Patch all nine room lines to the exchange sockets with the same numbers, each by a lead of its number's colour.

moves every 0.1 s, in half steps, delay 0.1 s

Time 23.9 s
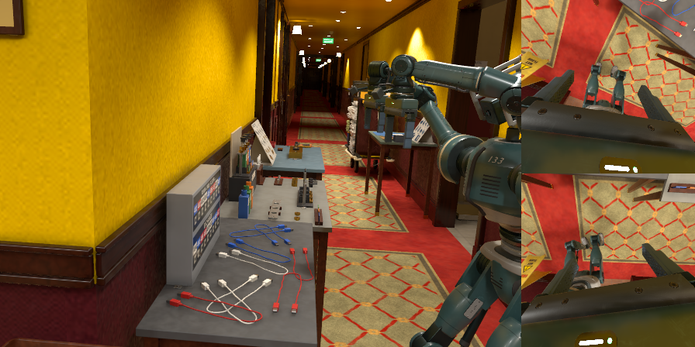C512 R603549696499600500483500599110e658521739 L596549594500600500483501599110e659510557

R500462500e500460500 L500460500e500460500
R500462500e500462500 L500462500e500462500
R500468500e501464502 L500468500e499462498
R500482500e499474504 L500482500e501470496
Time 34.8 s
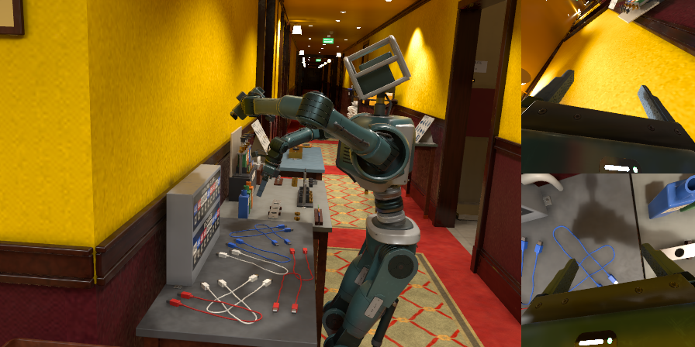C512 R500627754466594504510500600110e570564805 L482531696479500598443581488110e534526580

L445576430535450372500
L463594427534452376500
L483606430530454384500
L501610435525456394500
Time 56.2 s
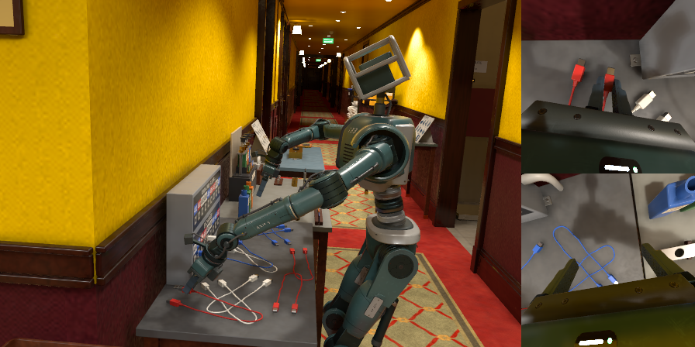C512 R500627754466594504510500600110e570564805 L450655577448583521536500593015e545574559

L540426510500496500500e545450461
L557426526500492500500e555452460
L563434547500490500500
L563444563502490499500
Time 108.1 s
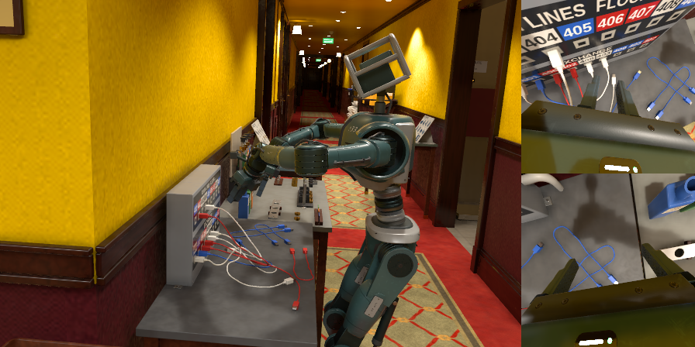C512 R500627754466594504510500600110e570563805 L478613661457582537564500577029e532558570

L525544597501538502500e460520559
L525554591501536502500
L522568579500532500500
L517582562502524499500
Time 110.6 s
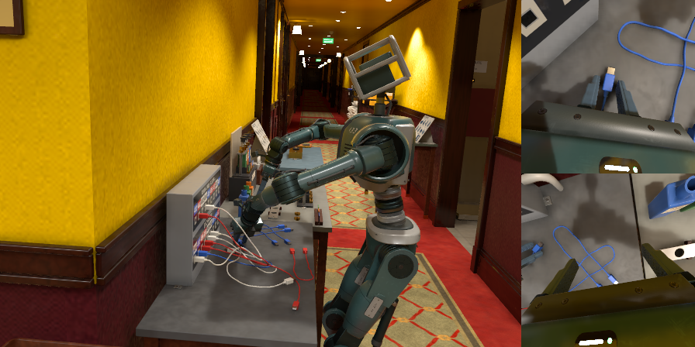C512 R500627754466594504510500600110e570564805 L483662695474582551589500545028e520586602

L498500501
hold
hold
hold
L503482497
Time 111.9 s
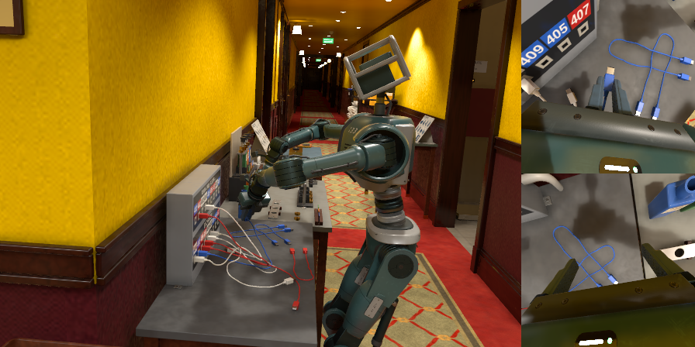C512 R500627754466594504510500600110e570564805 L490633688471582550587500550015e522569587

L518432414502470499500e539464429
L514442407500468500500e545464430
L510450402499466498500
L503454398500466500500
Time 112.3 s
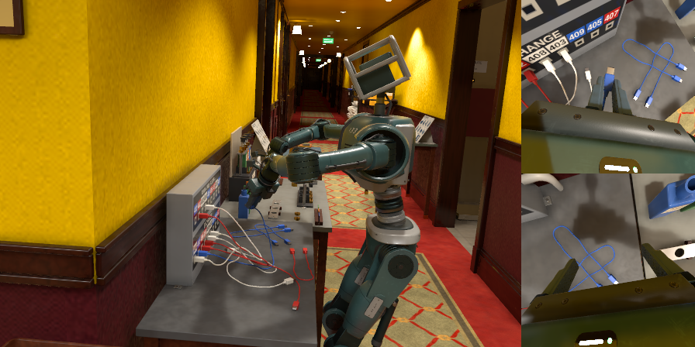C512 R500627754466594504510500600110e570564805 L493619671462581544575500566015e529563574

L495462393500466500500
L489470391500466500500
L484474390500466500500
L480482389500466500500
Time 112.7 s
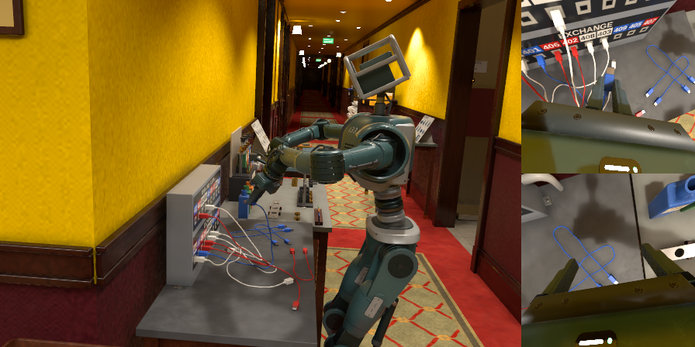C512 R500627754466594504510500600110e570563805 L492610648452581533556500583015e544560559

L472490390500466500500
L464500392500466500500
L459510397500468500500
Re501500502 L449516406498470501500e520496490
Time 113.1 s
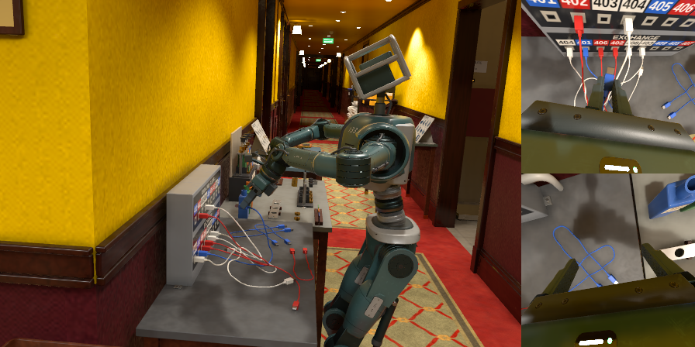C512 R500627754466594504510500600110e570563805 L486608623445581519532499595015e558560550

L442520418498472501500
L437520445500480500500
L435520468500488500500
L444512486
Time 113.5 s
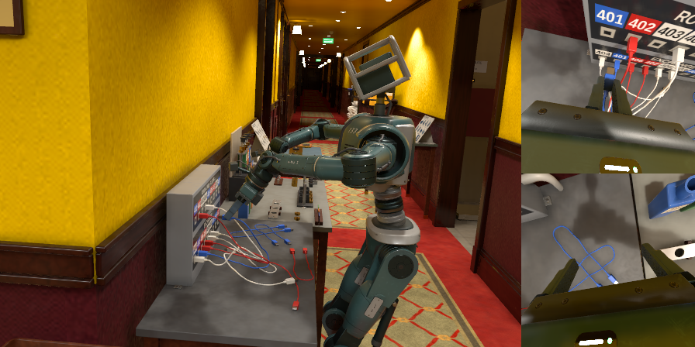C512 R500627754466594504510500600110e570563805 L473612606442581508513499599015e559560549

L458508499501498502500
L478504502
hold
hold
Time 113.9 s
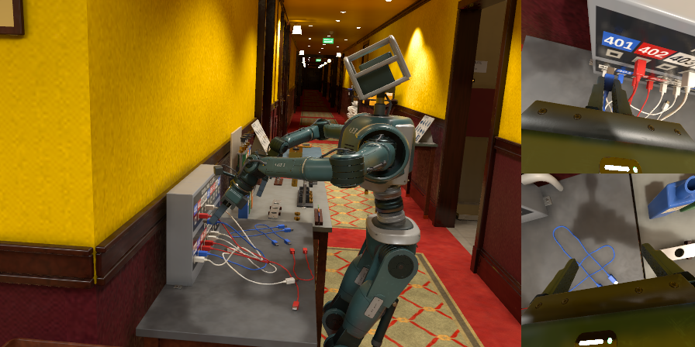C512 R500627754466594504510500600110e570563805 L464614604442581506510499599015e553561552

hold
L490498503
L478498504498500501500
L478498502
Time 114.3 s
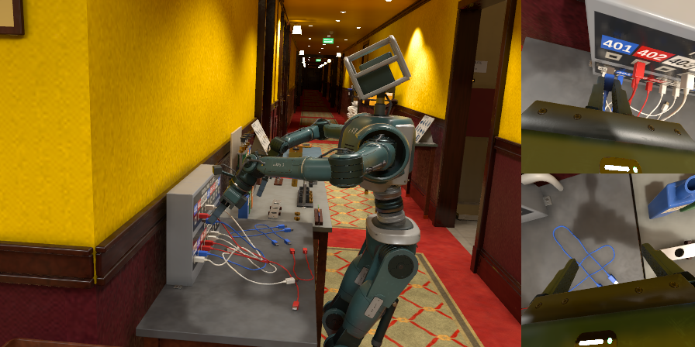C512 R500627754466594504510500600110e570563805 L462614605441581506510499599015e553561553

L484500500
L485502500
L484504500
L480502501
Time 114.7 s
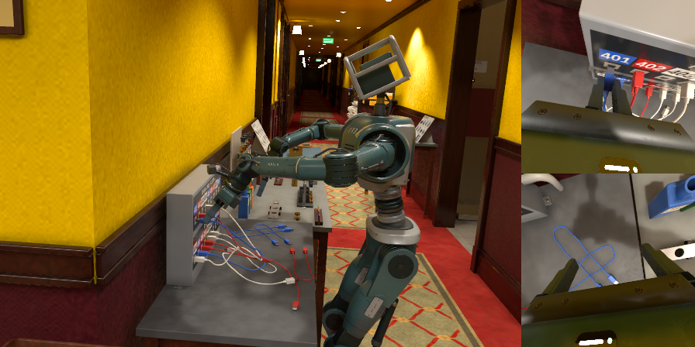C512 R500627754466594504510500600110e570563805 L458614605441581506510500599015e550561555

L480498503
L472500504500500500500
L468500503
L469500502
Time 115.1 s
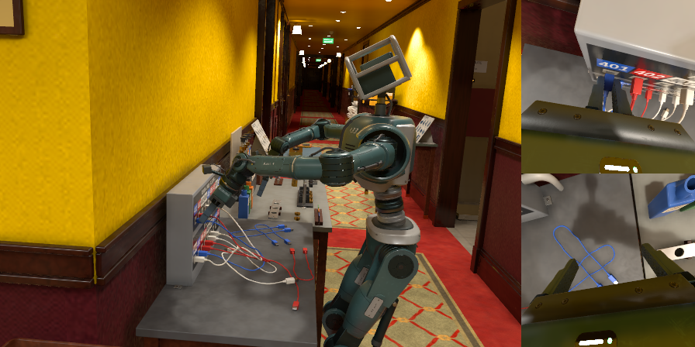C512 R500626754465594504510500600110e570563805 L456614605443582505510500600015e547561557

hold
hold
L492500500
L502498499
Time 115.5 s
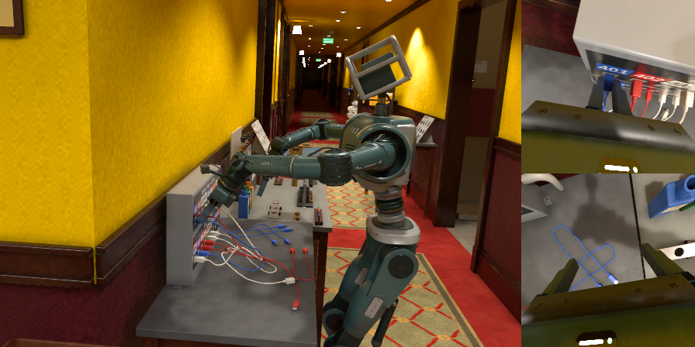C512 R500626754466594504510500600110e570563805 L455614605443582506510500599015e545561557

L504498501
hold
hold
R500500500500500500460 L502498501500500500514
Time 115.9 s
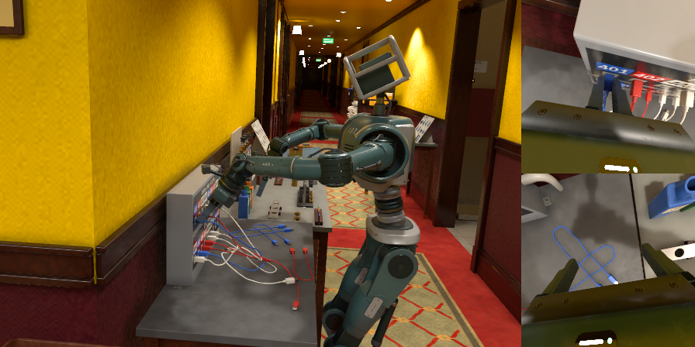C512 R500627754466594504510500600110e570563805 L455614605442581506510500599015e547561557

R500500500500500500460 Le501492498
R500500500500500500460
R500500500500500500460
R500500500500500500460
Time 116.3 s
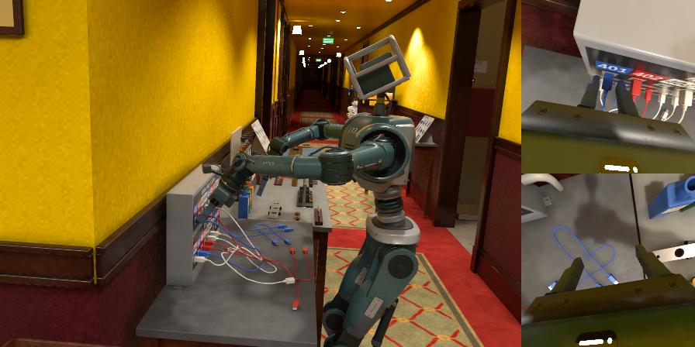C512 R500627754466594504510500600085e570563805 L455614606442581506510500599029e547560557

R500500500500500500460
R500500500500500500460
R500500500500500500467
hold
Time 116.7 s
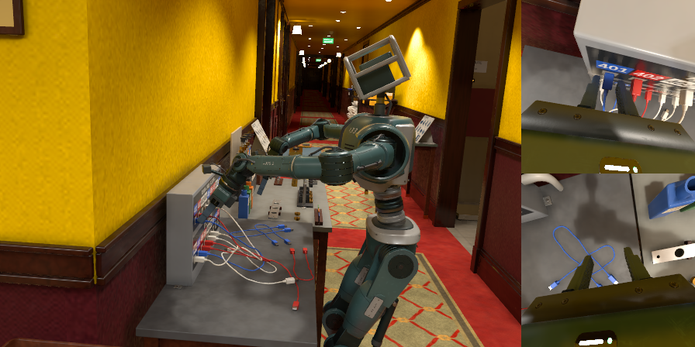C512 R500627754466594504510500600049e570563805 L456614606442581506510500599029e547560556

hold
hold
hold
R502504491499492502500 L508484500
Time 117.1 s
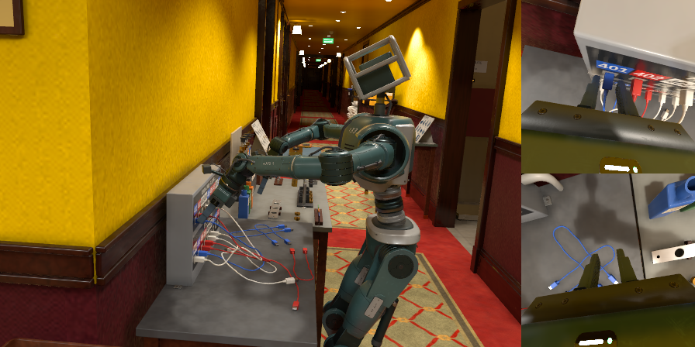C512 R500627754466594504510500600029e570563805 L456614605442581506510500599029e547560556

R504510476499476504500 L524456497
R506514463500460506500 L542440486
R508518454498450507500 L555442466501500496500
R509520450498446507500 L554470441500500492500
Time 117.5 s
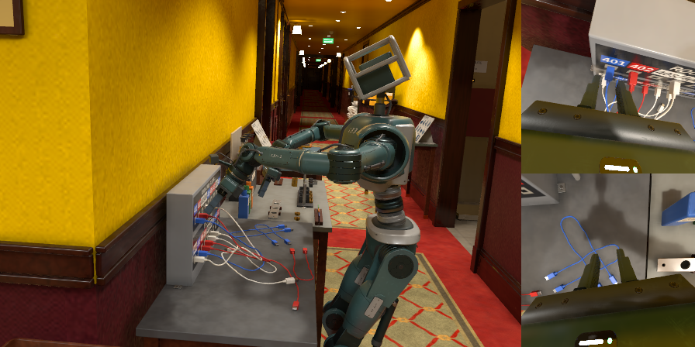C512 R501629748463593495487500599029e571564805 L462605603442581506510500600029e551558554

R508520448498444507500 L544510419499500488500
R508518446496442507500 L535538407500500485500
R510520447496444507500 L529550403500500485500
R512520447496444507500 L527554403498500486500
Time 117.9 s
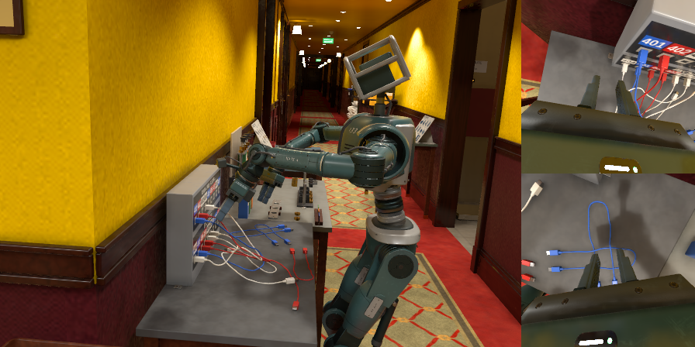C512 R502634736464590477447500585029e570567805 L472607585450586505510500600029e565559547

R512520447495442505500e481502491 L525554404498500486500
R513520449495442504500 L525554404498500486500
R513520449493442504500 L527556403498500484500
R515520450493444504500 L524548414498500486500
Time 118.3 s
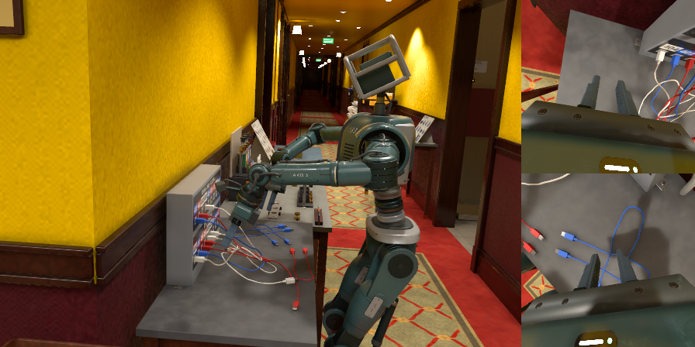C512 R505638725474588460416500554029e566568802 L477620563460591504510500599029e572560545

R515520450493444504500 L518538431497500490500
R515520450495442504500 L512526455498500494500
R518520452494442502500 L505512480
R516518454492444500500 L501502496
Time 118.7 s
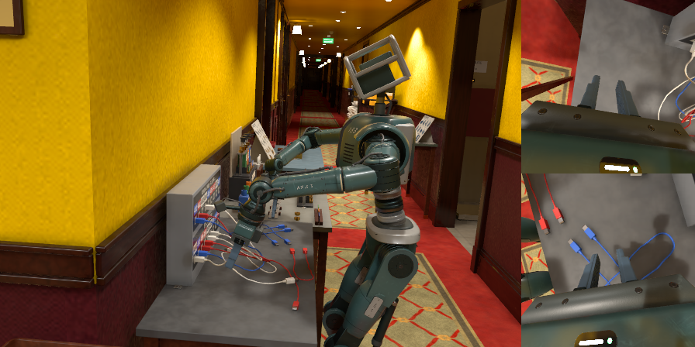C512 R508643713492585448401499513029e559572798 L481627550466594504510500599029e574561545

R518520453492442500500
R517518458494448500500e460520459
R513514465494458500500
R507508479496472501500
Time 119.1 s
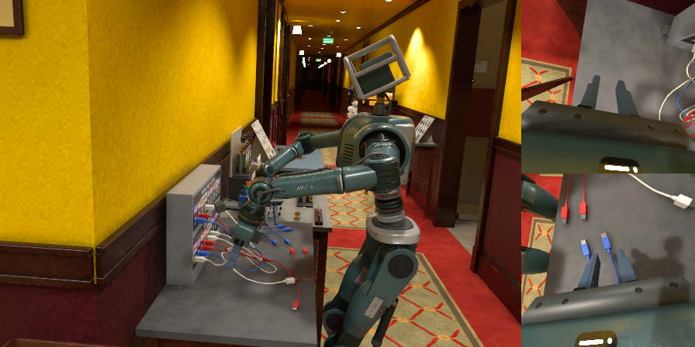C512 R512647704515582445404500473029e550578789 L481627550466594504510500599029e574561545

R504504493
R502502499500498500500
hold
hold
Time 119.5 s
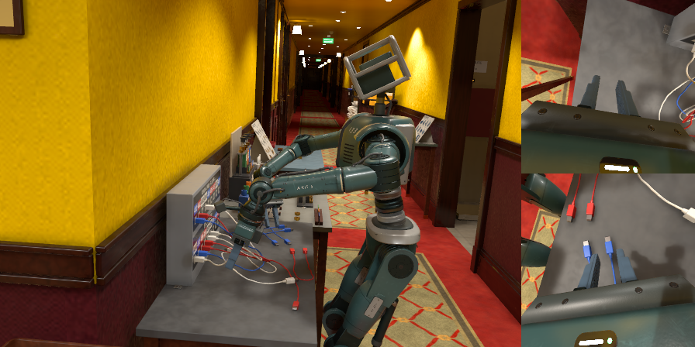C512 R513648702520582446407499464029e548580786 L481627550466594504510500599029e574561545

R502516491502502501500
R504532484
R507540479502502501500
R507542481502504501500
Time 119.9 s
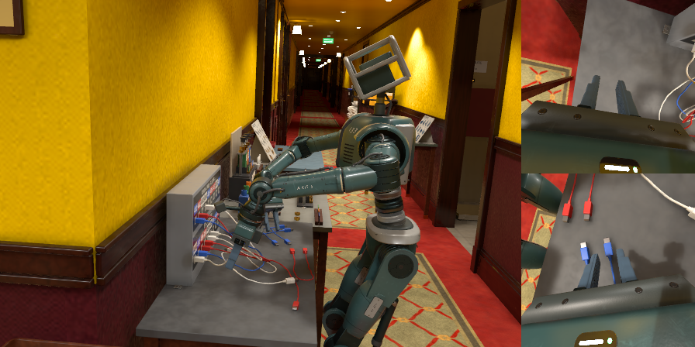C512 R513652700519583447406499465029e547581784 L481627550466594504510500599029e574561545

R508538483
R505532486
R502524491e492506488
R502518493
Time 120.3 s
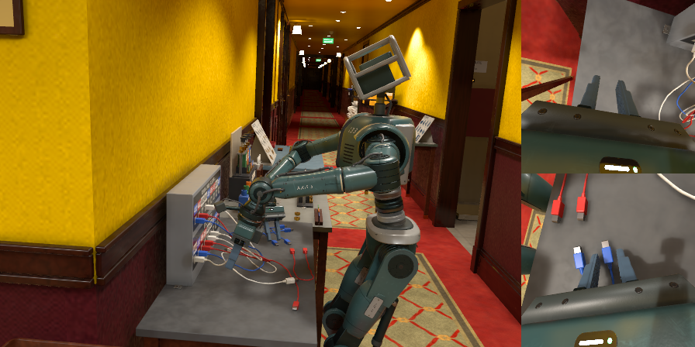C512 R515661696518583447406499467029e546586781 L481627550466594504510500599029e574561545

hold
hold
R500500500502500499471
hold
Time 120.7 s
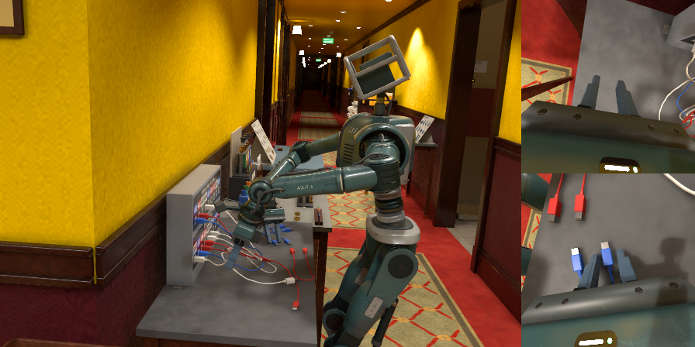C512 R515662696518583447406499467029e545586780 L481627550466594504510500599029e574561545

R500500500500500500500
hold
hold
hold
R499480502
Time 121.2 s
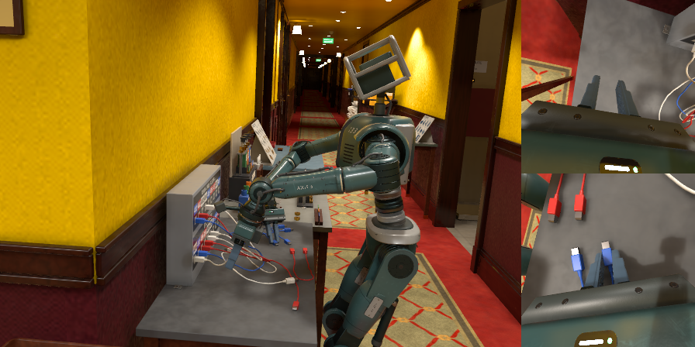C512 R515662695518583448406499467015e545586780 L481627550466594504510500599029e574561545

R495460505500502500500
R486442502500512500500
R478432494500522500500
R466422480500536500500
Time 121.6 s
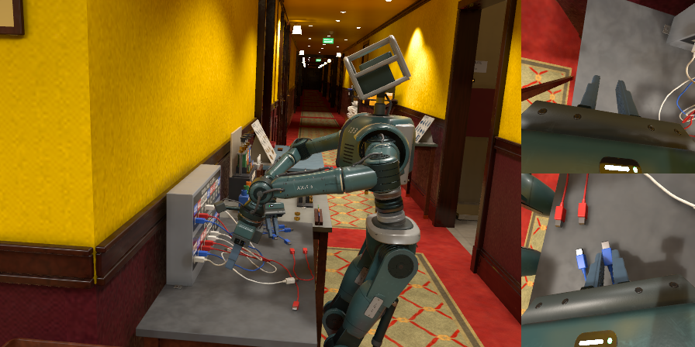C512 R514654696515583447404499471015e546582782 L481627550466594504510500599029e574561545

R457416471498548501500e488452503
R451416464498554499500e482448495
R447416459498560499500e478446487
R447418459498562501500
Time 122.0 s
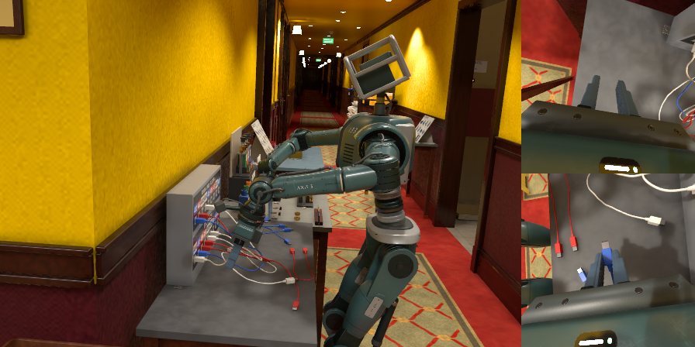C512 R504636690497583444400499504015e543572783 L481627550466594504510500599029e574561545

R445418459498562501500
R448424461499564498500
R451434466499564498500
R455456473498562501500
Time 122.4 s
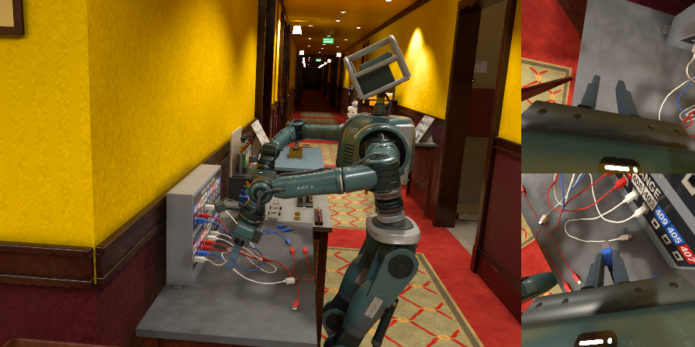C512 R491616680469582453416499554015e535560774 L481627550466594504510500599029e574561545

R461476478498564501500
R469504484498564501500
R476532490498564501500e476514442 Le501500502
R485562500498564501500e479532439
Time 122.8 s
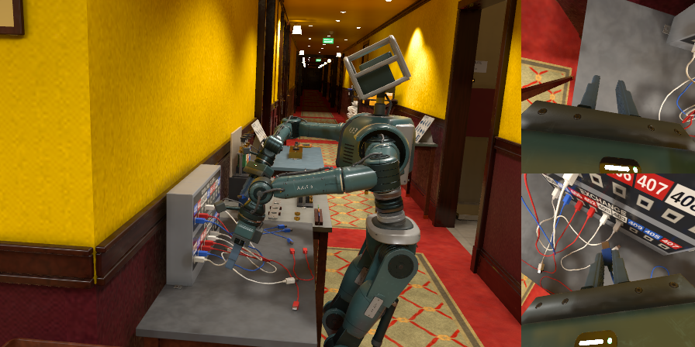C512 R484612676451582469445500584015e531559765 L481627550466594504510500599029e574561545

R491582505500562500500e483550440
R488592510500558500500e490562441
R480594510500552500500e495560445
R467580509498538501500e498546455
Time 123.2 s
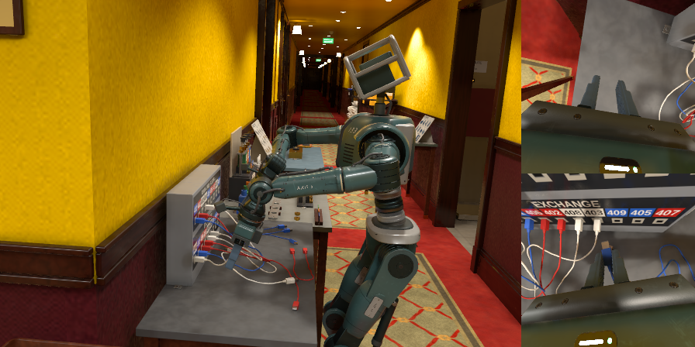C512 R481629677442581494489500599015e527569752 L481627550466594504510500599029e574561545

R457564508498526501500
R457542508500512500500
R464524506
R480510501
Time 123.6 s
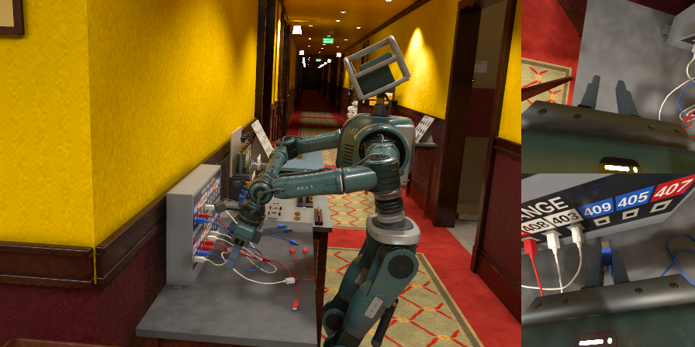C512 R471644679442581506511500599015e527578743 L481627550466594504510500599029e574561545

hold
hold
hold
R487496504
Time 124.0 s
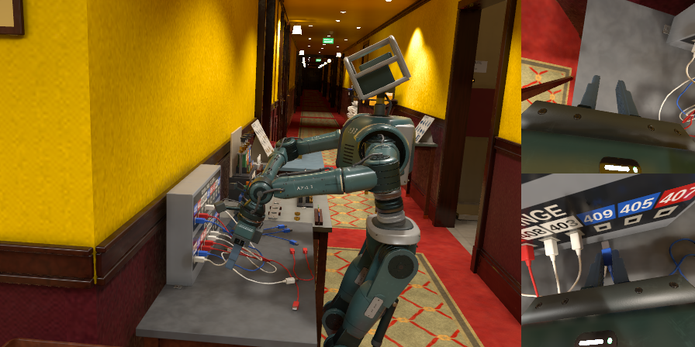C512 R470645679442581506510500599015e527578743 L481627550466594504510500599029e574561545

R476496504
R478498502
R484500500
R484502500
